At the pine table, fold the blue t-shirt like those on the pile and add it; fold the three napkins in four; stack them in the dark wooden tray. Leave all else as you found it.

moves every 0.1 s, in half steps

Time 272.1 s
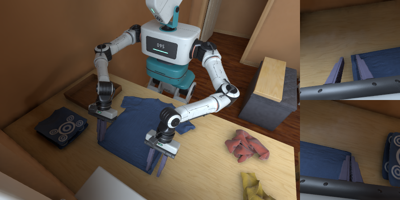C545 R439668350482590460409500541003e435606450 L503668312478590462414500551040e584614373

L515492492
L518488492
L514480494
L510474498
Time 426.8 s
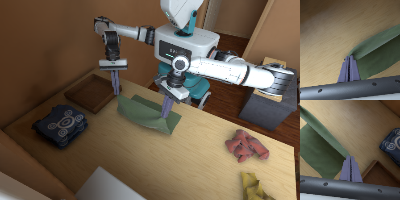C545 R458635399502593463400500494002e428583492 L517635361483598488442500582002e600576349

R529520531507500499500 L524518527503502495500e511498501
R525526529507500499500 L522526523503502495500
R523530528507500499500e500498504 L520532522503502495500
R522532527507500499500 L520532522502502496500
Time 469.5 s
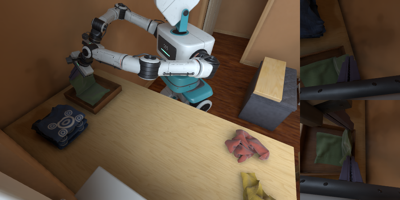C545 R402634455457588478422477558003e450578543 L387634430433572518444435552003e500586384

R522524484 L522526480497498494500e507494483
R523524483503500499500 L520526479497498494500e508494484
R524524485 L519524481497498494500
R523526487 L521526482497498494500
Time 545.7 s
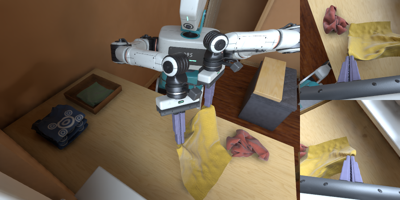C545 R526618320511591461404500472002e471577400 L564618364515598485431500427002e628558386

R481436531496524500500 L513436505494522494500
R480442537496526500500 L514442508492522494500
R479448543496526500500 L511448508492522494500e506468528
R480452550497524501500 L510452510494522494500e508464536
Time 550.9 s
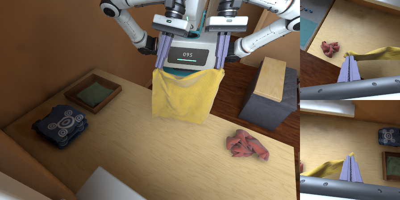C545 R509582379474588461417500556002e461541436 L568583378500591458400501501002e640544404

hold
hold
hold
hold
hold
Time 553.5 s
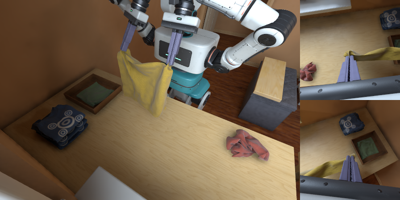C545 R470583415458588479456500590002e456541488 L520583385479591463414501550002e596544372

L504500497
hold
hold
hold
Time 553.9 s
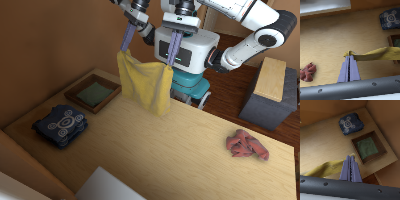C545 R470583415458588479456500590002e456541489 L520583385479591463414500550002e596544372

hold
hold
hold
hold
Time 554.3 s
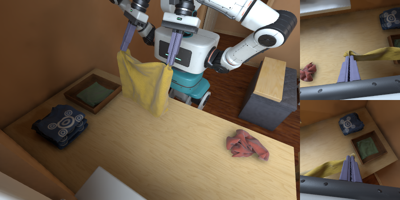C545 R470583415458588479456500590002e456541489 L520583385479591463414501550002e596544372

hold
hold
hold
hold
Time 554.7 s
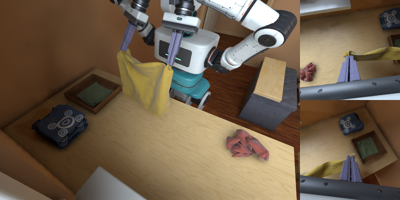C545 R470583415458588479456500590002e456541489 L520583385479591463414501550002e596544372

hold
hold
hold
hold
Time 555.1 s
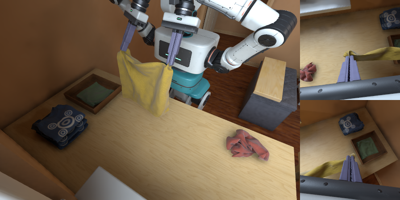C545 R470583415458588479456500590002e456541489 L520583385479591463414501550002e596544372

hold
hold
hold
hold
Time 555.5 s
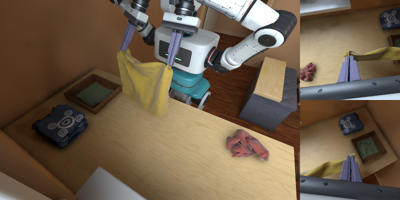C545 R470583415458588479456500590002e456541489 L520583385479591463414501550002e596544372

hold
hold
hold
hold
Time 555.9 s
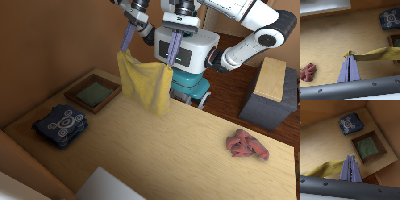C545 R470583415458588479456500590002e456541489 L520583385479591463414501550002e596544372

hold
hold
hold
hold
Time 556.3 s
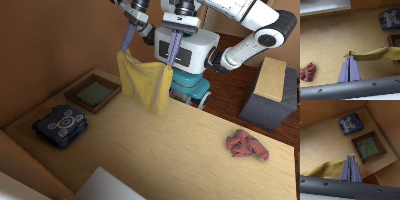C545 R470583415458588479456500590002e456541489 L520583385479591463414501550002e596544372

R505502507503500495500 L505502507503500499500
R511504517506500489500 L513504518506500497500
R517508532508500481500 L522508532513500493500
R521514541511500474500 L527512539516500491500
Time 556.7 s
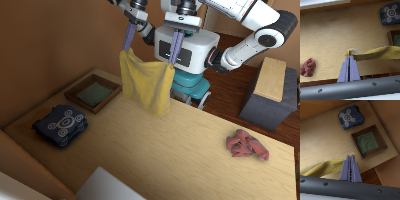C545 R473584420467593483455500589002e454543490 L524584390482593469414500550002e596544372

R523520542514500474500 L526518541517500489500
R524524540514500474500 L526524541518500487500
R525536543511500479500e477518522 L528534542517502489500e506506494
R521546541508500484500e479518527 L525544538515502492500
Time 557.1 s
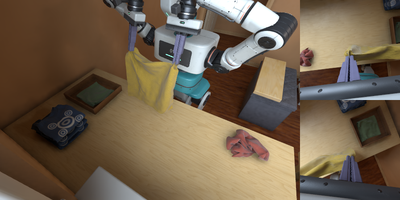C545 R478591430484598492455500589002e449547494 L530591399490598482414500551002e596545370

R508550515505500491500 L510550515509500496500
R490552485503500495500 L492554485
R479552464500500500500 L479552464
R474546455498500504500 L472546455
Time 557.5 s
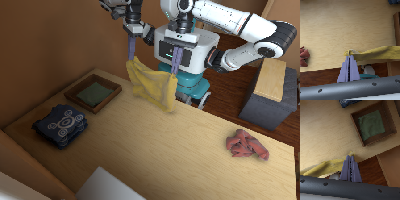C545 R475602426487599494455500589002e445551493 L527602395491598485414500551002e596550366

R471540453496500507500 L471540453496500503500e494520481
R468538449495500509500 L470538450494500503500e497518485
R468536449494500511500 L468536449494500503500e495520484
R469534447493500510500 L467534446e493520483
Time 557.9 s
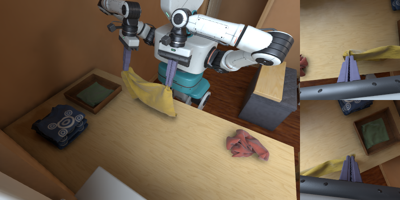C545 R469611414480598491455499589002e444554486 L521611384490598482414500551002e594554362

R469534447494500506500 L469534447496500503500
R468534449497500505500 L468534449
R468534449e503510470 L468534449
R469534447498500504500 L469534447497500501500
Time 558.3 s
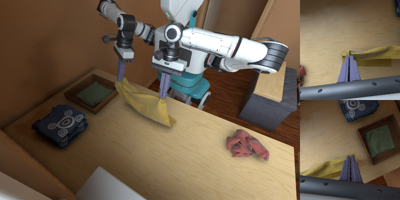C545 R462618403477597489455499589002e444557478 L514619372489597480414500550002e591559358

R469534447496500503500 L468534449496500503500
R468534449496500503500 L468534449
R468532449498500504500 L469532447e490518490
R468532449498500504500 L469532447499500502500e486516492
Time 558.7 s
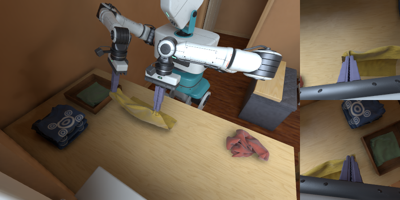C545 R455626391475596488455499589002e444561470 L507626360488597479414500550002e588564355

R469532447498500504500 L468532449496500503500
R470530450498500504500 L468532449
R473526456496500503500 L473526454
R477520463496500503500 L479520464
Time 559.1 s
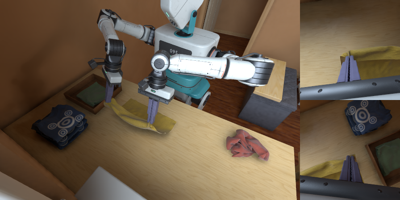C545 R449632381474596487455500589002e446566462 L501632351488597478414500550002e584569353

R485514474 L484514475
R490510481499500502500 L489510483
L496504491499500502500
L499502497
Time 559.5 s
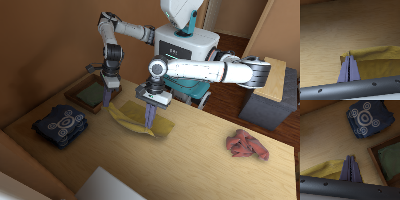C545 R447634377473595486455500589002e447568459 L499634346487597478414500550002e582571353

hold
hold
hold
R501512503 L502504501501502498500
R505524507500502500500 L503510499
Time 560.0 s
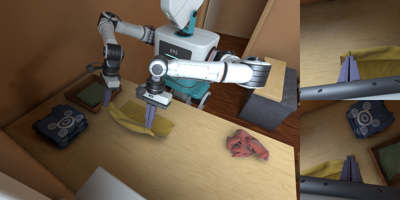C545 R447635377473595486455500589002e446568459 L499635346487597478414500551002e582571352

R512540516500504500500 L504520500504504497500
R519548524500506500500 L512526504506506497500
R529540536500506500500e492496516 L523526517509506496500
R535524546500506500500 L532520533507506495500
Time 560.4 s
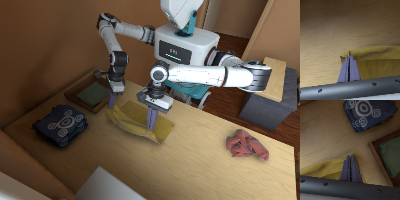C545 R451644383472595487459500591002e444569461 L502640348489598483416500554002e584574351

R535512548 L536512547506504497500
R532510546501504498500 L538512552506504497500e525494500
R531514544501504498500 L538518552505504496500
R531520544501504498500 L539526550505502496500
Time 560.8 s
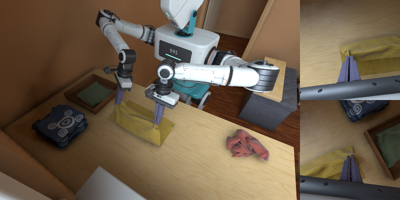C545 R458647393472595488461500592002e442567466 L510643359491599487418500557002e589573351

R530526541 L535532548505502496500
R529532538502502501500 L533538545505502496500
R526536536 L529542543504502497500
R522536530 L528546540505502498500
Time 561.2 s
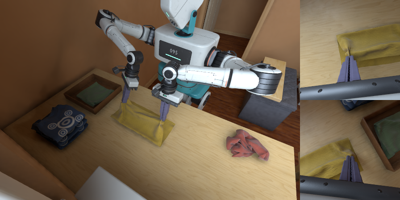C545 R465654402471595488463500593002e441568467 L517652369493599490418500558002e592576349

R517534523e498504499 L522542530504500497500
R514530516e499502497 L517536523504500497500
R510522512 L511528517504500497500
R505514507 L506520510
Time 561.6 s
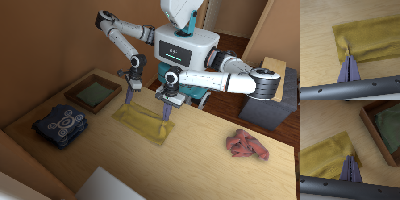C545 R468660406471595489463500593002e441569466 L521660375495600492418500558002e592579348

R503508504 L503510506
hold
hold
hold
R501502503 L502504501
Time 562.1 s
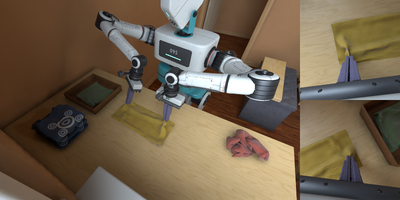C545 R468661407471595489463500593002e441569466 L522661376495600493418500558002e592580348

R503506504 L504508502501500498500
R503512504 L506516506504500497500
R503516506 L509522509e498504499
R505518507 L509524509503500499500
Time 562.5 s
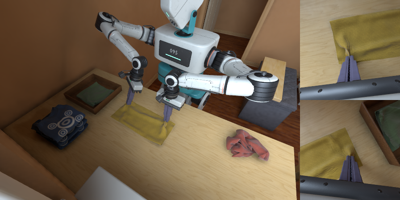C545 R469664408471595489463500593002e441570466 L523664377496600494418500558002e591581348

R505520507 L505522507503500499500
R504520505 L504522505
R501518503 L501518503
R501514503 L501512503
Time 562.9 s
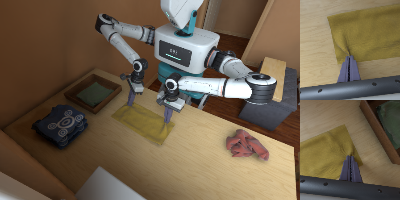C545 R469668409471595489463500593002e441572464 L524669378497600496418500558002e591583347

R502508501 L501510503
R500504500
hold
hold
R500502500500502500511 L500502500501500498511
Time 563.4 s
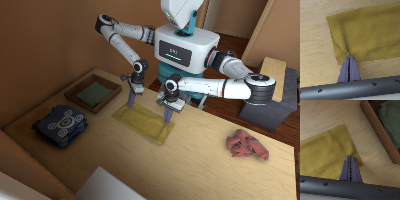C545 R470669409471595489463500593002e441573464 L524670379496600496418500558002e591583347

hold
hold
hold
R499502502500500500508 L500500500500500500506
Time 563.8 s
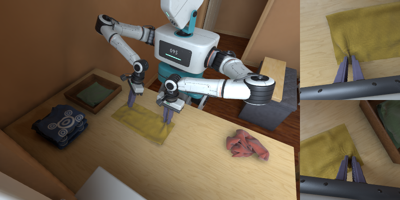C545 R470669409471595489463500593013e441573464 L524670379497600496418500558013e590583347

R498502504 L501500498
R497502505501500498509 L504500497500500500506
R497502510 L506500494
R496502512500500500506 L507500495500500500504
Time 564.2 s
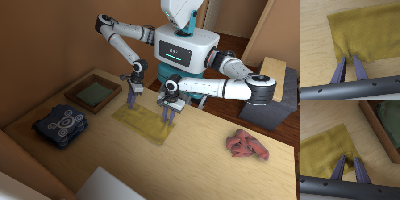C545 R469669410471595489463500593029e440573465 L525670378497600496418500558025e591583347

R496502512 L507500495
R496502512 L507500495
R494500511 L506500494
R495500509 L505500496
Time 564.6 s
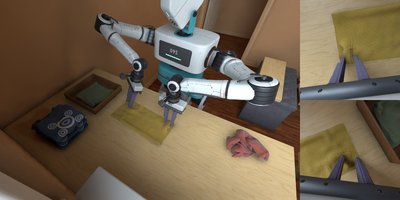C545 R468669412471595489463500593035e439573467 L526670377497600496418500558029e594584347

hold
R499502502
hold
hold
R500488500 L500488500
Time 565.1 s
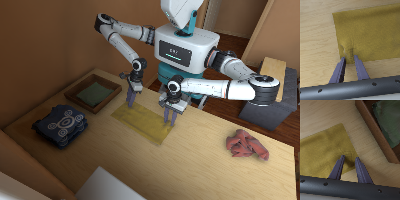C545 R468669413471595489463500593035e439573468 L527670377497600496418500558029e594584347

R503472499500498500500 L499474497500500500503
R514450494499492502500 L496456491499500502500
R526438489499486502500e517464507 L491444484e510472507
R541442479499480502500e524464493 L486448475497500501500
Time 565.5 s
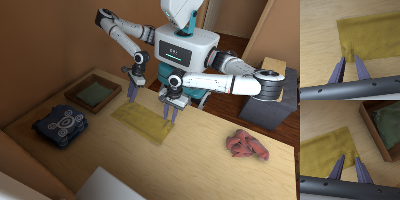C545 R472657411471595486456500590035e441567469 L525659374496600495418500558032e596580348

R554454472499480502500 L481458467
R562464465499480502500 L479468464497502501500
R565472462499480502503 L480476462
R565482462499480502500 L480482462497500501503
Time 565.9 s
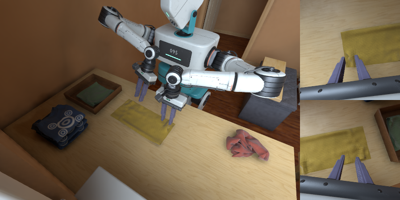C545 R486650404472594481443500582035e448563462 L521653366496600494419500558032e596577349

R566490461497480501500 L479488464
R570498458497480501500e546494452 L478494465498500504500
R570500458497480501504 L479496466
R570502458497482501500 L481496467496500503500
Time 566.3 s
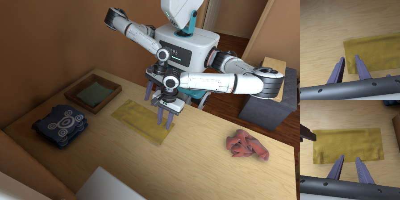C545 R502649395474594476431500572039e458562451 L516651358494600493419500558035e594578349

R568504457497482501500 L481498472
R566506456499482502500 L482498474
R566506458497482501500 L482498474497500501503
R557506465497486501500 L484500478
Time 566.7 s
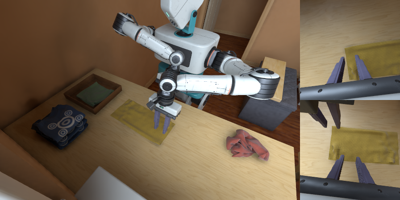C545 R517651386477593471422500563039e469564441 L512651352494599491419500558035e591578349

R546506470498488499500 L489500483
R533506477498490499500 L493500487499500502500e499494502
R524506485498494499500 L495500493
hold
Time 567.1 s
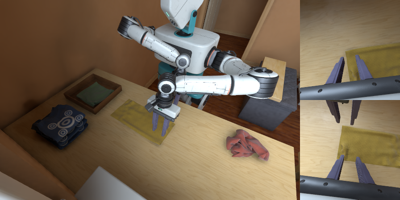C545 R524652382478593470419500558039e475566437 L511651350493599490419500558038e590578349

R503500499 L498500499
hold
hold
R502506496 L497506501
R505512491 L494516499503500499500
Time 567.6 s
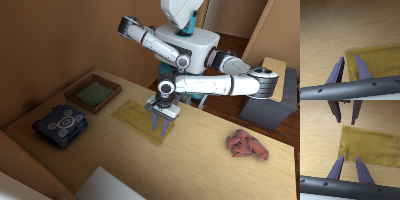C545 R524652381479593469419500558039e476566437 L511651350493599490419500558038e590578349

R509522487503500499500 L492528498504500497500
R511530483504500497500 L490538497505500496500
R511536483504500497500 L488542496505500496500
R510536485504500497500 L490542497506500497500
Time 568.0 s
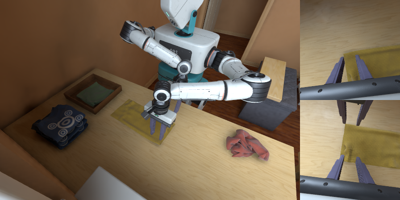C545 R526658378480594472419500558039e478571433 L508659349496600494419500558038e586582348

R507538488504500497500e501534485 L494542499506500497500
R501540489e492546485 L496540498504500497500
R499536493501500498500e491546486 L496536498
R501528494e496532491 L498528499
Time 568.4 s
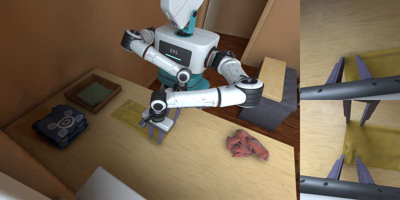C545 R527666376481595474419500558039e478580430 L507667349498600497419500558038e583586347

R500520496 L498520499500500500500
R499514497 L500514500
R498508499 L500506500500500500497
L500506500500500500509
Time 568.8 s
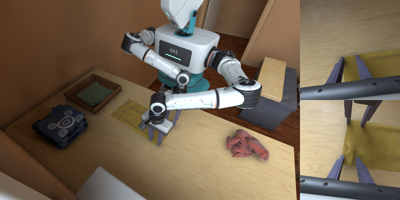C545 R527669375481595474419500558039e478582429 L507670349498600497419500558038e582588347

hold
hold
hold
hold
hold
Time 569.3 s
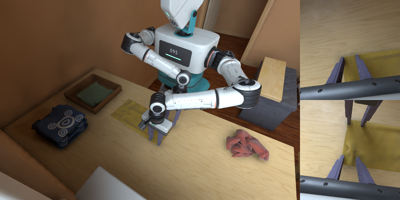C545 R527669375481595474419500558039e478582429 L507670349498600497419501558037e582588347

R498508499500500500490 L501506498502500501494
R498508499500500500490
R498508499500500500490
hold
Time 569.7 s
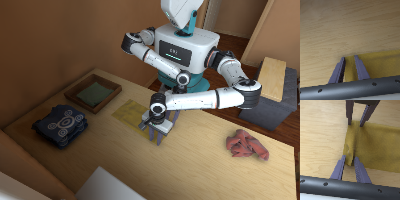C545 R527669375481594473419500558030e478582429 L507670349498600497419500558031e582588347

hold
hold
R500508500500500500493 L500506500500500500491
hold
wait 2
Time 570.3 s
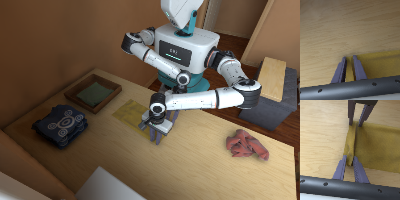C545 R527669375481594473419500558023e478582429 L507670349498600497419500558022e582588347

R500508500501500498490 L500506500500500500492
R500508500501500498490
hold
hold
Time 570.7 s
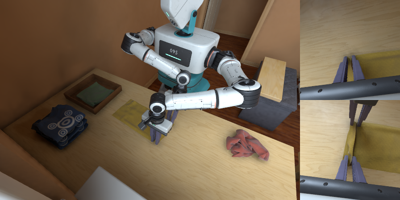C545 R527669375481594473419500558014e478582429 L507670349499600497419501558015e582588347

R500508500500500500493 L500504500502500501493
R500508500500500500493 L500504500502500501493
L500504500500500500495
hold
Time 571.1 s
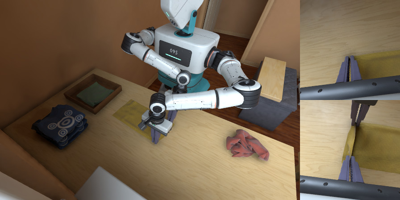C545 R527669375481594473419500559005e478582429 L507670349498600497419501559005e582588347

hold
hold
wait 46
R499500502 L501496498
R499488502 L500486500
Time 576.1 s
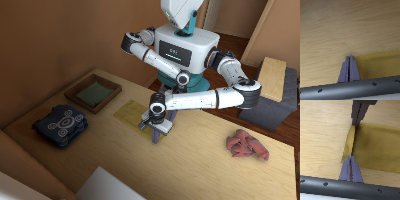C545 R527669375481594473419500558004e478582429 L507669348498600497419500559002e582588347

R496470503500500500495 L498470504
R494456506 L497456505
R494452508502500501500 L494452508501500503500
R492452507 L492452507502500505500
